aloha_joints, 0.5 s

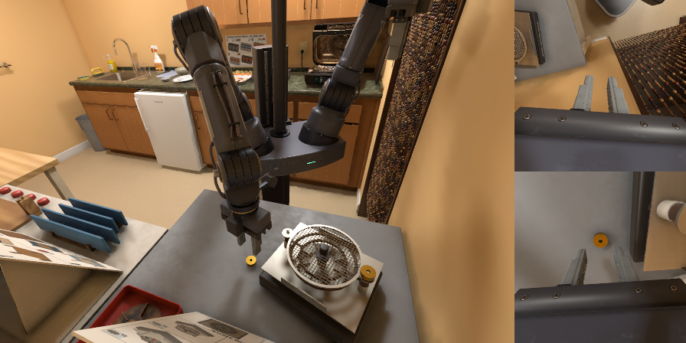R joints -3 40 -10 93 -18 48 60, 508 -249 75, 0 0 -100, 79 62 1, 38. L joints -26 6 6 78 -19 106 66, 362 159 442, 0 0 -100, -61 79 0, 20. Torso joints 569. Base. Camera 884 -286 539, -82 15 -56, 22 97 -6
[-0.446, 0.113, 0.111, 1.359, -0.328, 1.843, 1.152, 0.18, -0.050, 0.693, -0.174, 1.618, -0.319, 0.829, 1.039, 0.35, 0.569, 0.000, 0.000, 0.000]

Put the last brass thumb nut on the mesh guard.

[-0.445, 0.114, 0.110, 1.358, -0.328, 1.844, 1.152, 0.18, -0.029, 0.768, -0.184, 1.619, -0.322, 0.748, 1.045, 0.35, 0.569, 0.000, 0.000, 0.000]
